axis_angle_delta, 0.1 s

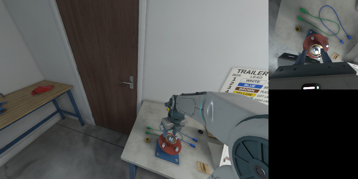R 357 -15 170, 0 0 -100, 32 -95 0, 50. Base. Camera 12 157 668, 85 7 -52, 8 -100 0

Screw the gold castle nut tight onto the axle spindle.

position: 2.1 4.6 -0.8; rotation: 0.00 0.00 1.00 8.3
base: 0.0 0.0 0.0
